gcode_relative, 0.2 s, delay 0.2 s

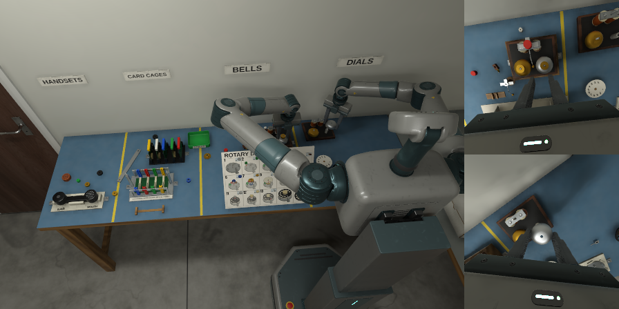R 667 -65 105, -1 0 -100, -65 -76 1, 57. L 579 217 145, 12 0 -99, 1 -100 0, 36. Base. Camera -423 523 1421, 58 -3 -81, -7 -100 -2

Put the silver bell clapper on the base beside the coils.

T1 G91 G1 X0.2 Y-0.3 Z-5.9 A0.0 B0.0 C0.0 S46.8
T2 G91 G1 X-5.0 Y41.6 Z-12.0 A0.0 B0.0 C-0.3 S35.8
